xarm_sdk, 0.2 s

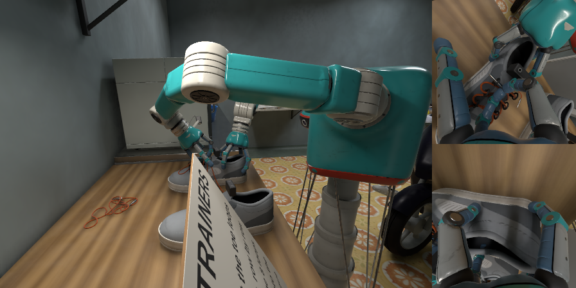R 369 172 53, 9 39 -92, -99 16 -3, 91, tips 0 -57 123, 59 0 123, 0 48 123, -54 0 123. L 435 223 100, -51 -37 -78, -60 -50 62, 0, tips 0 6 113, 95 0 110, 0 -6 114, -96 0 108. Base. Camera 100 817 364, 43 -85 -30, -89 -45 -3
right.set_servo_cartesian([368.6, 171.9, 53.3, -178.1, 23.4, -98.2])
right.set_gripper_position(616)
right.move_thumb(0.0, -56.9, 122.6)
right.move_index(58.8, 0.0, 123.1)
right.move_middle(0.0, 47.8, 123.0)
right.move_ring(-53.6, 0.0, 122.9)
left.set_servo_cartesian([435.0, 222.6, 99.6, 141.4, 1.7, -51.9])
left.set_gripper_position(0)
left.move_thumb(0.0, 5.7, 113.3)
left.move_index(94.7, 0.0, 109.9)
left.move_middle(0.0, -6.5, 113.7)
left.move_ring(-96.3, 0.0, 108.4)
base.move(0.0, 0.0, 0.0)

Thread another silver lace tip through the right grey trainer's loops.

right.set_servo_cartesian([369.5, 172.0, 52.7, -178.7, 23.7, -98.7])
right.set_gripper_position(516)
right.move_thumb(-1.0, -21.8, 117.5)
right.move_index(17.7, -14.0, 117.2)
right.move_middle(-8.0, 14.8, 115.0)
right.move_ring(-5.1, -12.0, 109.9)
left.set_servo_cartesian([434.2, 221.7, 98.7, 141.3, 1.8, -51.9])
left.set_gripper_position(4)
left.move_thumb(0.0, -0.8, 108.2)
left.move_index(93.7, 0.0, 109.9)
left.move_middle(0.0, 1.5, 107.0)
left.move_ring(-92.7, 0.0, 111.4)
base.move(0.1, 0.0, 0.0)
